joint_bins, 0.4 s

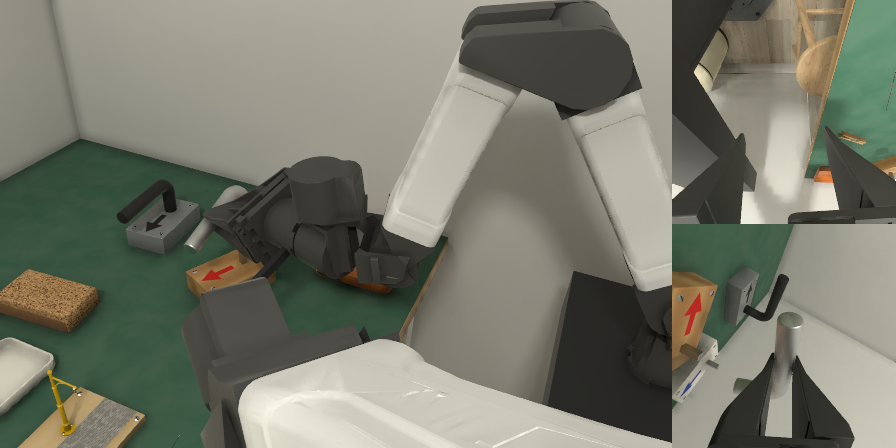R joints 12 33 131 -64 127 74, 583 -255 132, 90 -42 -14, 27 29 92, 18. L joints 40 7 118 36 65 -41, 285 49 111, -5 -51 -86, 99 5 -9, 75. Camera 207 265 557, 32 -77 -56, -91 -40 4

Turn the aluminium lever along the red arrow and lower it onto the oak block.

141 155 97 129 189 191 28 128 128 128 128 128 128 255
